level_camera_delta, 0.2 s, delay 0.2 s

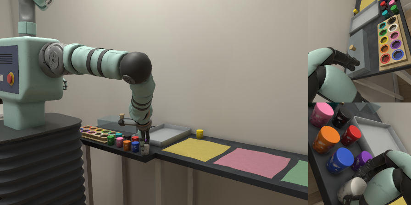R -50 396 1139, -1 100 0, 19 0 98, 26, tips 13 19 104, 18 57 105, 3 58 105. L -540 196 1549, 0 100 0, -99 0 10, 81, tips 13 10 103, 18 -89 104, 3 -90 105. Base. Camera 429, 0 18 98, 100 2 0

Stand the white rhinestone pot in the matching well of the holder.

R500474499500500500485t501513497i500491498m500496498
